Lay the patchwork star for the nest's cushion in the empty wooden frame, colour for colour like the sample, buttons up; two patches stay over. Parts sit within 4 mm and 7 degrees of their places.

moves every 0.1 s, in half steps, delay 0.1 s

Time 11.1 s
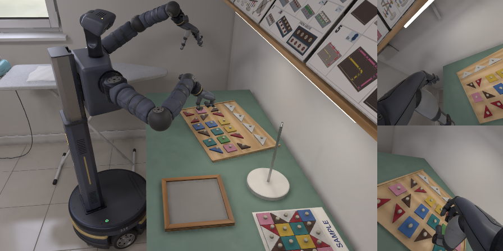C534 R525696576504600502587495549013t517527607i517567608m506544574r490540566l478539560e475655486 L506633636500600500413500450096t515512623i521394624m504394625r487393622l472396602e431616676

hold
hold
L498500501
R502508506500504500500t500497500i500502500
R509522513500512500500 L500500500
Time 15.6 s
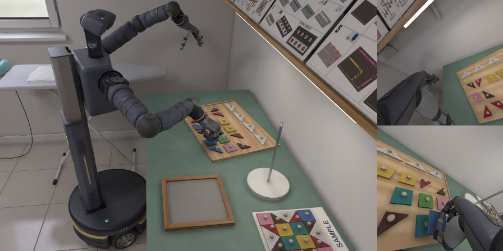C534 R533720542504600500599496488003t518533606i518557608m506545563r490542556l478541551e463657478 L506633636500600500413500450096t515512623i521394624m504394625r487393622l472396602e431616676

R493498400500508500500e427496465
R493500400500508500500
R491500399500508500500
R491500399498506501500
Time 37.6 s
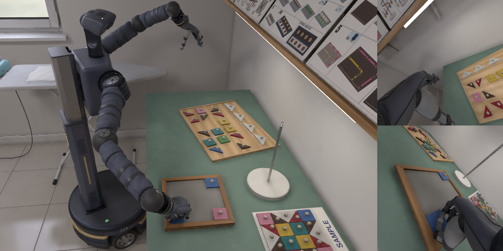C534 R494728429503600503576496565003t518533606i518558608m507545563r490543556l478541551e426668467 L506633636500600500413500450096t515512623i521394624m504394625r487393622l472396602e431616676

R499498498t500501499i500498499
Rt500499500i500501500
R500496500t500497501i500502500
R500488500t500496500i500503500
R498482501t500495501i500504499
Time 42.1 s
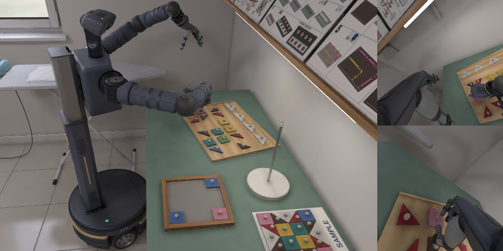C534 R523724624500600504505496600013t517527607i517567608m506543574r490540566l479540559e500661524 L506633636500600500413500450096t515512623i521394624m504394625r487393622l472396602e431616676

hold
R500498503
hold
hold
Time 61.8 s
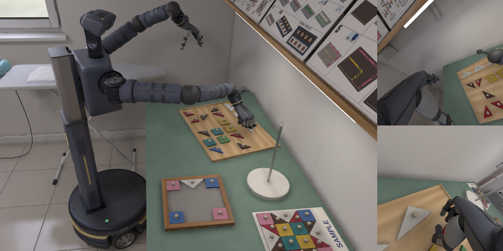C534 R582722576502600497573496431012t518527607i518566608m507543574r490540566l478539559e503656542 L506633636500600500413500450096t515512623i521394624m504394625r487393622l472396602e431616676

R530516538499490498500
R517508520499494498500
R508504506
R503500500502498499500
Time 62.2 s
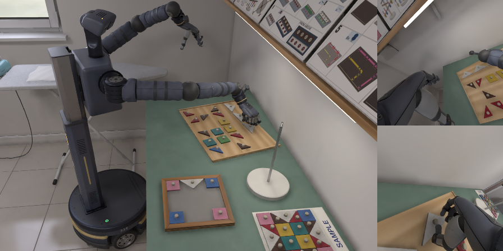C534 R589725586503600497578496438012t518527607i518566608m507543574r490540566l478539559e503660556 L506633636500600500413500450096t515512623i521394624m504394625r487393622l472396602e431616676

R500500500
hold
R500502500t500504500i500495500
R500514497t499505500
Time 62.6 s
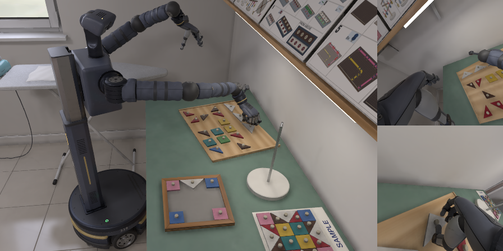C534 R589725586503600497579496438012t518527607i518566608m507543574r490540566l478539559e503661556 L506633636500600500413500450096t515512623i521394624m504394625r487393622l472396602e431616676

R499524498t500504500i501495500
R500522500t500502500i501494500
R501510502t500502500
R500504500t500501500i500494500
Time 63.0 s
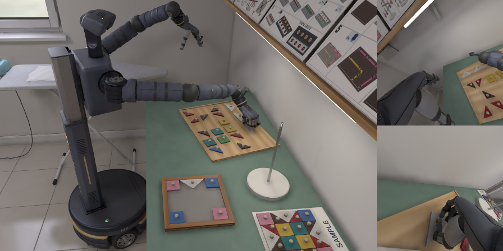C534 R589729586503600497578496438005t518532607i518560608m507543574r490540566l478539559e503663557 L506633636500600500413500450096t515512623i521394624m504394625r487393622l472396602e431616676

Rt500500499i500498499
Rt501502498i501497497m500500498r500501498l501500499
Rt501505497i501495496m500500497r500500497l501500497
Rm500500497r500500497
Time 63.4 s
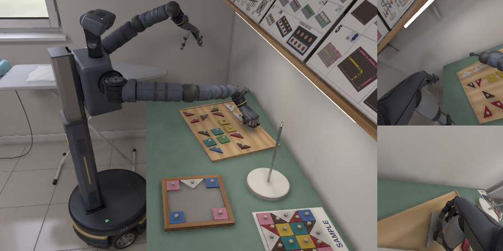C534 R589729586504600497578496438003t518532606i518558608m507543573r490540566l479539559e503663557 L506633636500600500413500450096t515512623i521394624m504394625r487393622l472396602e431616676

R500498500t500505498i501493497m500500497r500500497l501500497
R500490500m500500497r500500497
R500478500m500500497r500500497l500500498
R498468494
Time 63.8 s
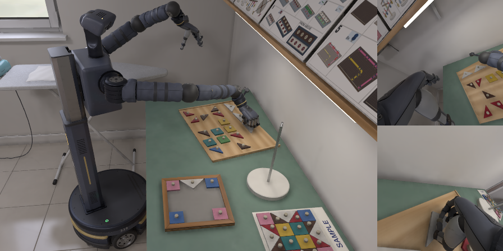C534 R589729586503600497579496438002t518534606i518558608m507543569r490540562l479540555e503663557 L506633636500600500413500450096t515512623i521394624m504394625r487393622l472396602e431616676

R494464487m500500497r500501497l500500498
R485466468500496500500
R474472449500490500500m500500497r500501497l500501498e498464409
R463484421500484500500e490462379
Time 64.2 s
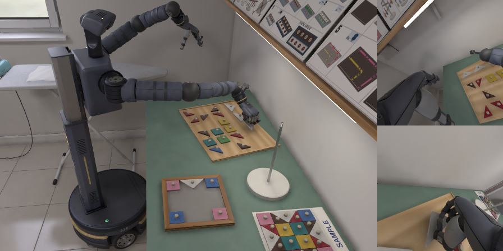C534 R588722583504600497579495439002t518534606i518558608m507543566r490541558l479540553e504658550 L506633636500600500413500450096t515512623i521394624m504394625r487393622l472396602e431616676

R454494408501478502500e475474362
R450500403501476502500m500501499r499501499l500501499
R450500403501474502500
R451500405500474500500
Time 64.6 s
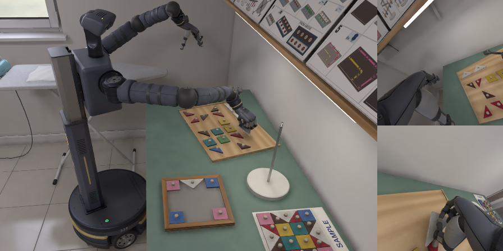C534 R579720564504600498587495451002t518534606i518558608m507544564r490541557l478541552e499652522 L506633636500600500413500450096t515512623i521394624m504394625r487393622l472396602e431616676

R453500403498476501500m500501499r500502499
R451500402500476503500
R451500402501476502500
R450500403500476500500
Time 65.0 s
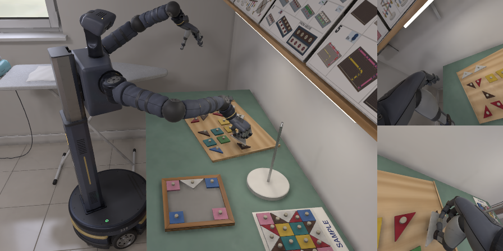C534 R569720543504600498595495468003t518534606i518558608m507545563r490543556l478541551e486654497 L506633636500600500413500450096t515512623i521394624m504394625r487393622l472396602e431616676

R451500405500476500500
R453500403500476500500
R453500403501476502500
R453500403501476502500e408524453
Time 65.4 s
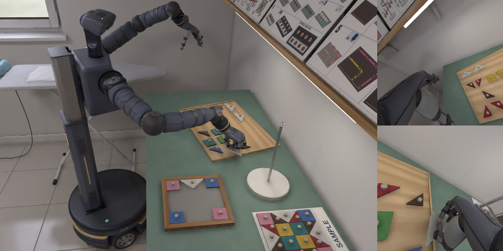C534 R559720522505600499599495486003t518534606i518558608m507545563r490543556l478541551e467657480 L506633636500600500413500450096t515512623i521394624m504394625r487393622l472396602e431616676

R451500402500476500500
R451500405500476500500
R450500403500476500500
R453498403500474500500e429520482
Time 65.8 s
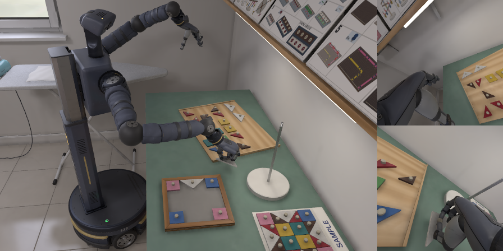C534 R548720501505600500600495504003t518534606i518558608m507545563r490543556l478541551e448662471 L506633636500600500413500450096t515512623i521394624m504394625r487393622l472396602e431616676

R451500402498474501500e440526489
R453500403498476501500
R453500403500476500500
R453500403500474500500
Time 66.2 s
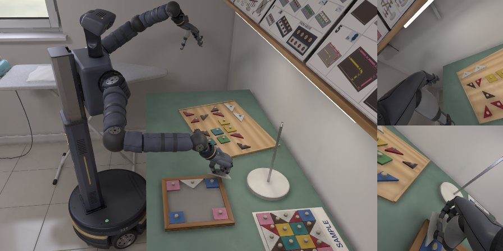C534 R538720480504600501598496521003t518534606i518558608m507545563r490543556l478541551e434667468 L506633636500600500413500450096t515512623i521394624m504394625r487393622l472396602e431616676

R451500402500474500500
R453498403500474500500
R453500403498476501500e504518505
R453500403498476501500
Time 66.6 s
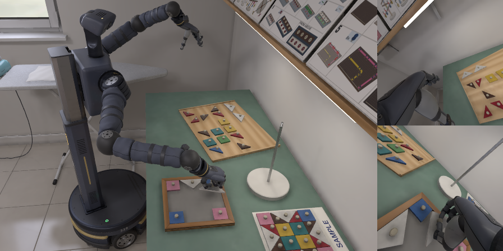C534 R528720459504600503592495539003t518534606i518558608m507545563r490543556l478541551e429671468 L506633636500600500413500450096t515512623i521394624m504394625r487393622l472396602e431616676

R453500406498476501500
R459502416498478501500
R465508430498482501500
R476514452498486501500
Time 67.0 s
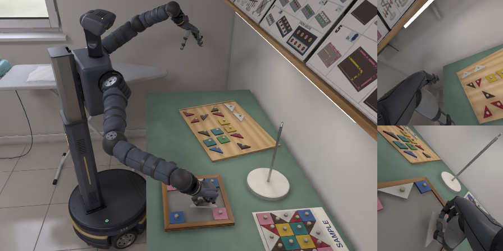C534 R518720439504600503584495554003t518534606i518558608m507545563r490543556l478541551e435671469 L506633636500600500413500450096t515512623i521394624m504394625r487393622l472396602e431616676

R485520471498490501500
R493518485
R498514494
R499508498
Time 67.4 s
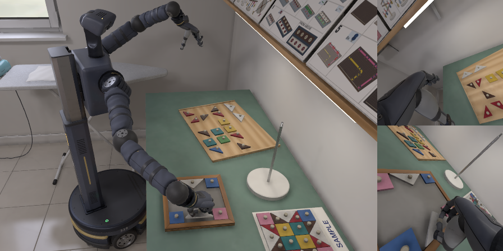C534 R515724432503600503580495560003t518534606i518558608m507545563r490543556l478541551e444670470 L506633636500600500413500450096t515512623i521394624m504394625r487393622l472396602e431616676

hold
hold
hold
R501502502500496500500
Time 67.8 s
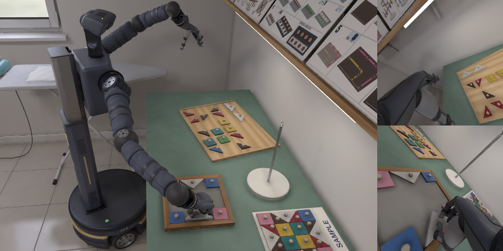C534 R515725432503600503580496560003t518534606i518558608m507545563r490543556l478541551e444671471 L506633636500600500413500450096t515512623i521394624m504394625r487393622l472396602e431616676

R501504502500494500500
R501506502
R500508500500498500500
R499510498
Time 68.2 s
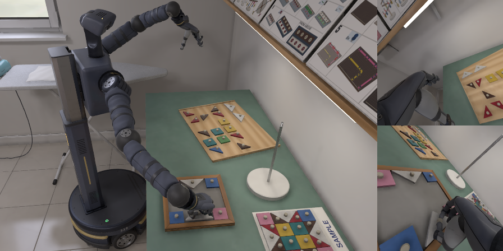C534 R515726432503600503578496562003t518534606i518558608m507545563r490543556l478541551e446670471 L506633636500600500413500450096t515512623i521394624m504394625r487393622l472396602e431616676

R500510500
R502506499
R500504497
R502502496
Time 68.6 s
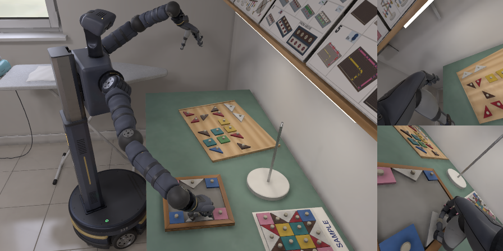C534 R515728431503600503578496563003t518534606i518558608m507545563r490543556l478541551e448671472 L506633636500600500413500450096t515512623i521394624m504394625r487393622l472396602e431616676

R500502494
hold
hold
hold
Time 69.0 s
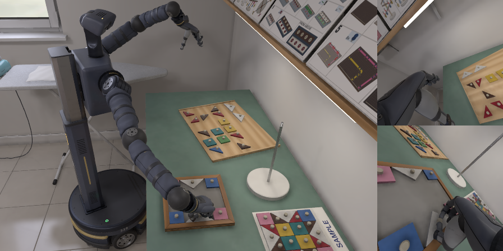C534 R515728431503600503578496563003t518534606i518558608m507545563r490543556l478541551e452671473 L506633636500600500413500450096t515512623i521394624m504394625r487393622l472396602e431616676

Rt499503499i501494497
R500498500t500501499i501498499
Rt500499500i500501500
R500496500t500498500i500502500
R498490501t500496501i499503500
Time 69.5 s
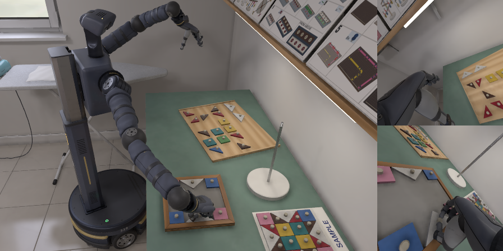C534 R515728431503600503578496563004t518533606i518559608m507545563r490543556l478541551e451670473 L506633636500600500413500450096t515512623i521394624m504394625r487393622l472396602e431616676

R498482501t500495501i499504500
R500476506t500495500i499507500m500499505r500498504l500500503
R506474516t500498499m500499506l500499503
R513482536m500500506r500498507l501498506
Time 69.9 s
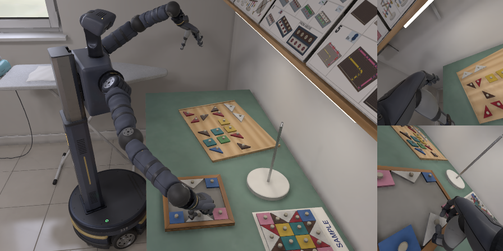C534 R515724432503600503578496563013t518527607i517565608m507544565r490542558l478541553e449669472 L506633636500600500413500450096t515512623i521394624m504394625r487393622l472396602e431616676

R521490561500498500500m499500506r500499504l501499503
R528494581499496498500m499500505r500500504l500500503
R536496596500494497500m500499504r500500502l500500502
R536498602502494499500i500499499m500500502r500500502
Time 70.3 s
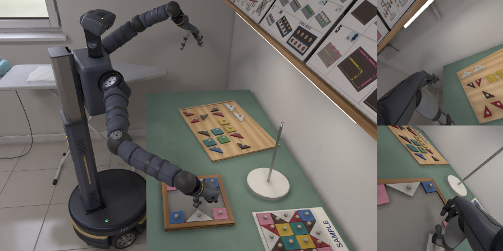C534 R520722445503600502577496564013t518527606i517567608m506544573r490541563l478540557e438672469 L506633636500600500413500450096t515512623i521394624m504394625r487393622l472396602e431616676

R537500603m500500501r500500502
R537500603502496499500l501500501
R536500602502494499500r500499501
R536500602500494500500
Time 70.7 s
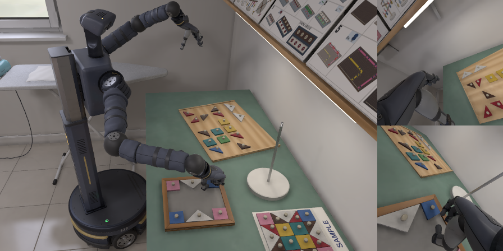C534 R528722468503600502574496567013t518527606i517567607m506544574r490541566l479540559e435673469 L506633636500600500413500450096t515512623i521394624m504394625r487393622l472396602e431616676

R537500603500494500500
R537498603502494499500
R537498600502496499500
R537498600502496499500
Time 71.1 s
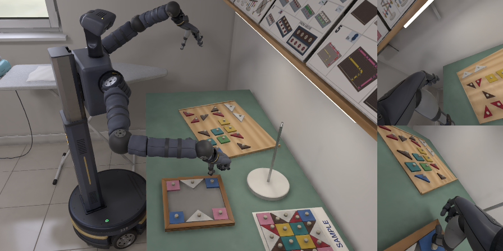C534 R536722490503600503571496570013t518527606i517567607m506544574r490540566l479540559e440670469 L506633636500600500413500450096t515512623i521394624m504394625r487393622l472396602e431616676

R536500602500494500500
R536500602500494500500
R536500602502496499500
R536500602502496499500
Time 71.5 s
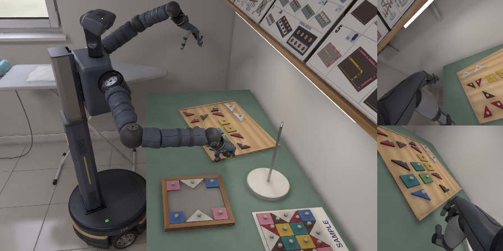C534 R544722512503600503569496573013t518527606i517567607m506544574r490540566l479540559e450665472 L506633636500600500413500450096t515512623i521394624m504394625r487393622l472396602e431616676

R537498600500494500500
R537498600500494500500
R537500600502496499500
R536500602502496499500
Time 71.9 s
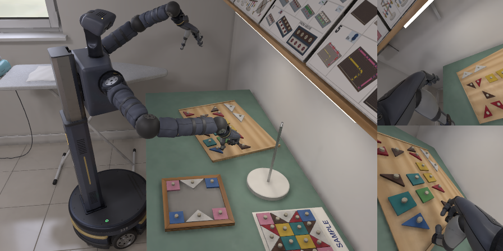C534 R552722533503600503566496575013t518527606i517567607m506544574r490540566l479540559e465658479 L506633636500600500413500450096t515512623i521394624m504394625r487393622l472396602e431616676

R536498602500494500500
R536498602
R537498600500496497500
R537500600500494497500
